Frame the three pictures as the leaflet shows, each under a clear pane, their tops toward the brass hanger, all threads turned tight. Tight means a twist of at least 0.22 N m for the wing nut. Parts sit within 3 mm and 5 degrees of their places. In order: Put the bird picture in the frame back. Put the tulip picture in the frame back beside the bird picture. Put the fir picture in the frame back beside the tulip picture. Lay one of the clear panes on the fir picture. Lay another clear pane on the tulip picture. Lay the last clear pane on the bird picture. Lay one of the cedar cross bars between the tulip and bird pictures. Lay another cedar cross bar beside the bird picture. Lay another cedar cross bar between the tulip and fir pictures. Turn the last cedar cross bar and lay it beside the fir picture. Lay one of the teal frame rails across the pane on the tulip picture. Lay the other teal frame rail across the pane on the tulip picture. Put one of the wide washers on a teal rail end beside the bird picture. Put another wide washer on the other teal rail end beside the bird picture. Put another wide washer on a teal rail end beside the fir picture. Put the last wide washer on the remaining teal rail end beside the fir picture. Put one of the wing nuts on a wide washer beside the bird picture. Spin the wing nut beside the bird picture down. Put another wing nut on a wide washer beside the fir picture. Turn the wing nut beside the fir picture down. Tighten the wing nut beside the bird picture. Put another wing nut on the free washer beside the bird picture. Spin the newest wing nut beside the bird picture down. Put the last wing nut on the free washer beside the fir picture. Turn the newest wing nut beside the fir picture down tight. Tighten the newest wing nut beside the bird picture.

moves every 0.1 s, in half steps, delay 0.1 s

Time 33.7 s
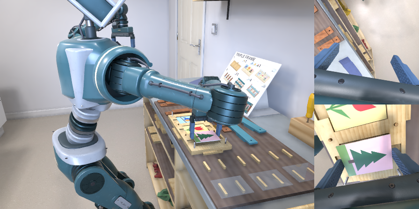C522 R542623461496600503597504522101e539558385 L451554577500600500412500548110e386533593

hold
R500506500
R500512500
R500512500
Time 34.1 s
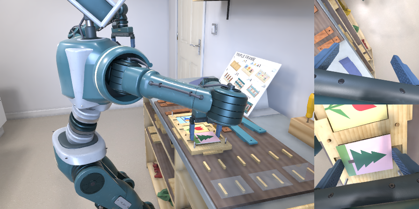C522 R542624461496600503597504522101e539558385 L451554577500600500412500548110e386533593

R500508500
hold
R500504497
R500506497496500498500
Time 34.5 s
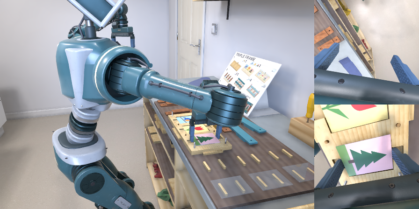C522 R542625461496600504597503522101e539558384 L451554577500600500412500548110e386533593

R501506499495500497500
R501510499495502497500
R501512499495502497500
hold
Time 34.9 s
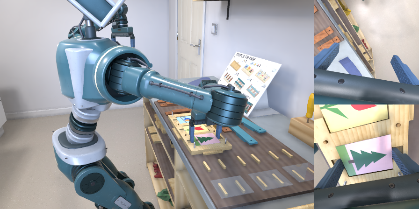C522 R543626461499600502597501522101e540559386 L451554577500600500412500548110e386533593

R500510497
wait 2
R499504499499500501500
R499498499501500504500
R499492499504500504500
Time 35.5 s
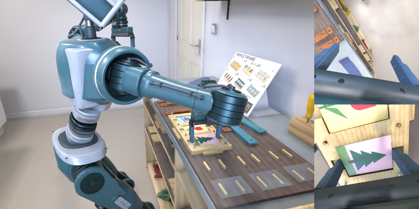C522 R543626461499600501597501522101e540559386 L451554577500600500412500548110e386533593

R499490501504500504500
R500492503
hold
hold
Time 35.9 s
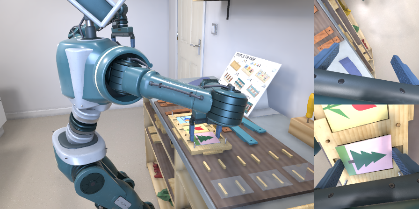C522 R542624461496600503597503522101e539558385 L451554577500600500412500548110e386533593

hold
R500500497494500500500
R500500497489502499500
R500502500492502500500
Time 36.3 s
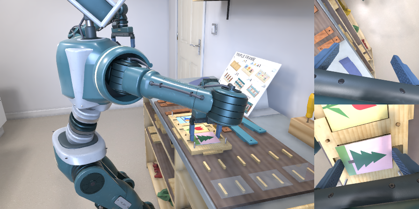C522 R543624460496600499598504522101e540558387 L451554577500600500412500548110e386533593

R500504500
R500502497
R500502497
R501502499499498499500
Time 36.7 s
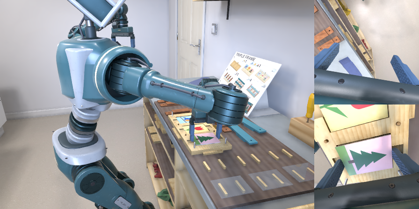C522 R543624460497600497598504522101e540558387 L451554577500600500412500548110e386533593

R501504499495500497500
R500506500495500494500
R500508500496500496500
R500506500
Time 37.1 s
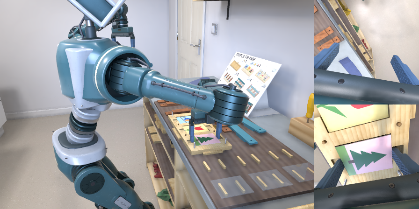C522 R543626460500600494598501522101e541559389 L451554577500600500412500548110e386533593

Re503492503
hold
hold
hold
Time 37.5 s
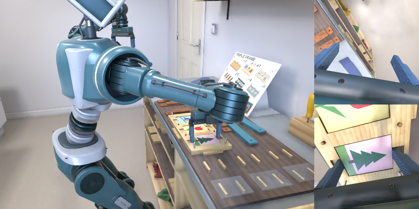C522 R543626460500600494598501522101e542558389 L451554577500600500412500548110e386533593

R500500500500500500510
hold
hold
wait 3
R499484499
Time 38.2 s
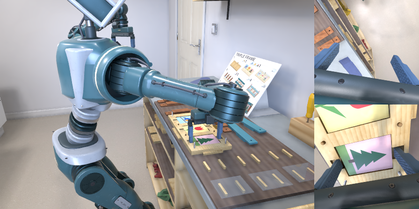C522 R543626460500600494598501522110e542558389 L451554577500600500412500548110e386533593

R500468497
R501450486
R503444468
R506462438
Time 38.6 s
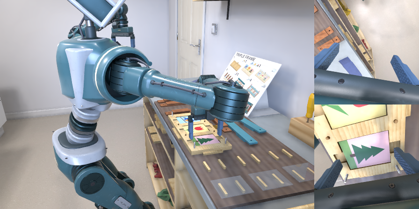C522 R543618458500600494598501522110e540555385 L451554577500600500412500548110e386533593

R509484411503500500500
R508496398
R509500396
R510500397501500501500
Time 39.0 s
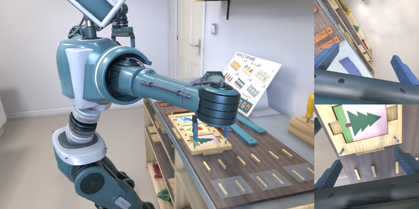C522 R545614438500600496598501522110e524550366 L451554577500600500412500548110e386533593

R509500396503500500500
R509502396
R509500396e413482457
R511500396501500501500e418486466
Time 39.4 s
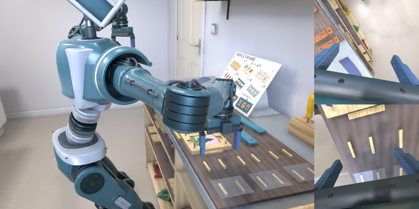C522 R548614415500600497598501522110e504545354 L451554577500600500412500548110e386533593

R510500400503500500500e428490476
R508506415
R506514438
R503524465
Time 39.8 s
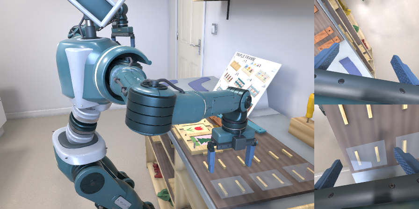C522 R550615395500600499598501522110e492543350 L451554577500600500412500548110e386532593

R502528487
R501520499
hold
hold
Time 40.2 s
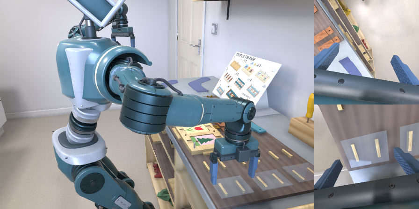C522 R550620393500600499598501522110e493543350 L451554577500600500412500548110e386532593

hold
R499510501
R499520501
R500524500
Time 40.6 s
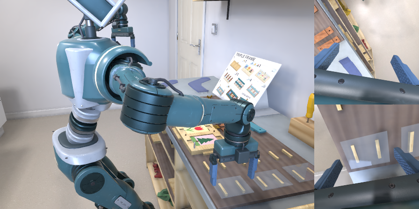C522 R550622393500600499598501522110e493543350 L451554577500600500412500548110e386532593

R501526501503500500500
R500522503
R499516501500500500500
R500508500
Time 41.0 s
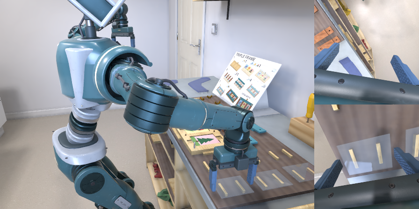C522 R550627393499600500598501522110e495543351 L451554577500600500412500548110e386532593

hold
hold
R500500500500500500483
hold
hold
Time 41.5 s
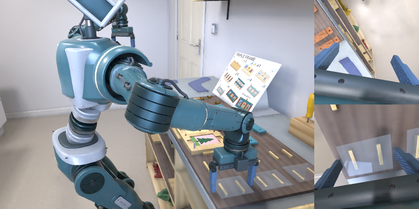C522 R550627393499600500598501522103e495543351 L451554577500600500412500548110e386532593

hold
hold
hold
R500484500500500500490
R500466503e485502495
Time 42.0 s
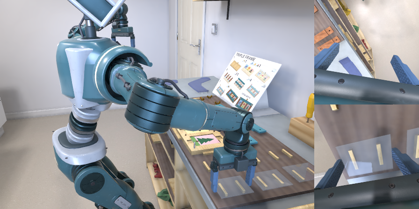C522 R550627393499600500598501522101e495543351 L451554577500600500412500548110e386532593

R498448515e490506498
R497440535e499506499
R494458565501500501500
R492482593
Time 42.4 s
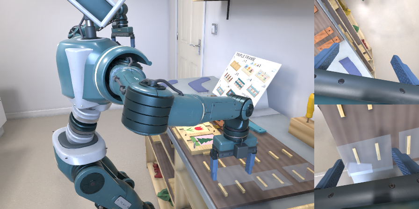C522 R550615398500600500598500522101e495544351 L451554577500600500412500548110e386533593

R491496604501500501500
R490500606503500503500
R490500606503500503500
R490500606
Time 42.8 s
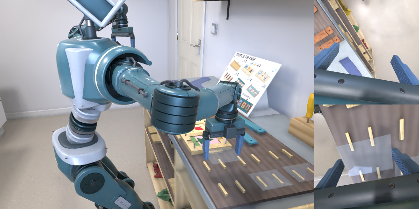C522 R547614421498600501598502522101e513547358 L451554577500600500412500548110e386533593

R490500606501500501500
R490500606503500503500
R490500606
R490502600e572514578
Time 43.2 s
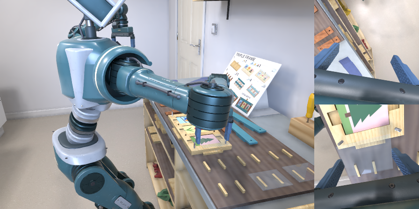C522 R544614444496600501598503522101e531552373 L451554577500600500412500548110e386533593

R491518580503500500500
R495534558
R497542530501500501500
R500536508
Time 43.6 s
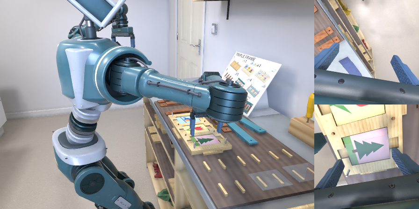C522 R542619460496600502598503522101e540556385 L451554577500600500412500548110e386533593

R500520500
hold
hold
hold
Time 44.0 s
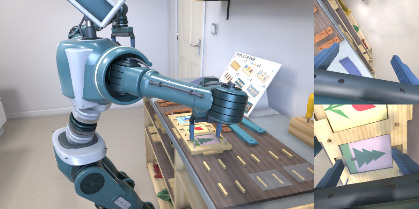C522 R542623461496600503598504522101e539557385 L451554577500600500412500548110e386533593

R500504500
R500508500
hold
R500504500
R501504499
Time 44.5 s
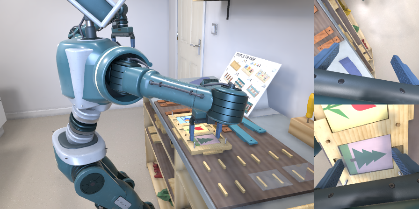C522 R542624461496600502598504522101e540557385 L451554577500600500412500548110e386533593

R503502497
R501502499497500497500
R500502500496500496500
R500502500496500496500
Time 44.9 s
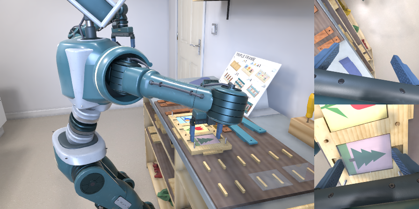C522 R543625460497600501598503522101e540557386 L451554577500600500412500548110e386533593

R500502500496500496500
hold
hold
hold
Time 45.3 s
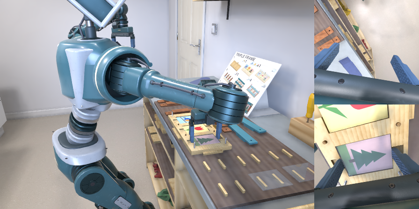C522 R543625460500600499598501522101e540558386 L451554577500600500412500548110e386533593

R500500500500500500510
hold
hold
hold
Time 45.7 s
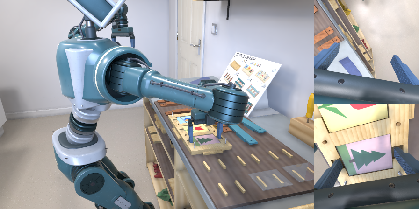C522 R543625460500600499598501522110e540558386 L451554577500600500412500548110e386533593

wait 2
R500484500
R500466497
R508452485
R520448469
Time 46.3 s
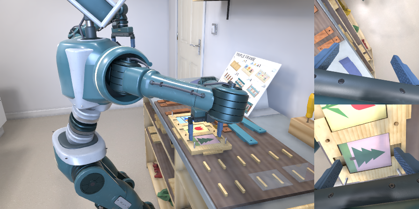C522 R543620460500600499598501522110e539555385 L451554577500600500412500548110e386533593

R537466443
R551490419
R557500408
R558500405
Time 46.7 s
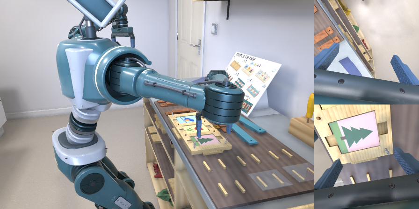C522 R552614446499600499598501522110e530552372 L451554577500600500412500548110e386533593

R556500407
R557500408
R557500408
R557500408
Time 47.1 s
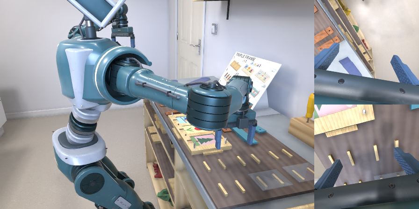C522 R565614426499600500598501522110e522550364 L451554577500600500412500548110e386533593

R557500408
R557500411
R548504425
R536512441
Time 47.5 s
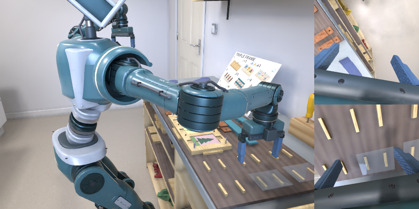C522 R578615406499600500598501522110e519549362 L451554577500600500412500548110e386533593

R519524467
R506530489
R501520499
hold
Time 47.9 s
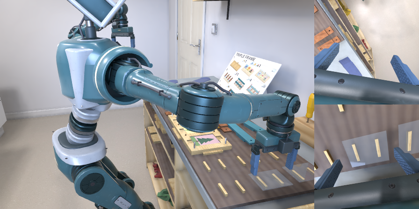C522 R582620400499600499598501522110e519549362 L451554577500600500412500548110e386533593

hold
hold
R500510500
R500520500
